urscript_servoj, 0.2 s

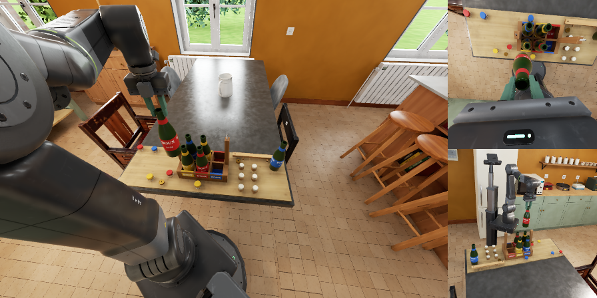R joints 32 6 83 0 92 14, 328 -240 472, 0 1 -100, -71 -70 -1, 28. Torso joints 484. Base. Head -49 48. Camera -118 -60 763, 44 -50 -74, -75 -66 0
servoj([0.5516, 0.0991, 1.4454, 0.0063, 1.5972, 0.2411])
rq_move(191)
set_torso([0.484])
set_base([0.000, 0.000, 0.0000])
set_head([-0.8527, 0.8381])

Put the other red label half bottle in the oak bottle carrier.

servoj([0.6910, 0.1364, 1.3723, -0.0021, 1.6358, 0.0752])
rq_move(221)
set_base([0.000, 0.000, -0.0001])
set_head([-0.8503, 0.8370])
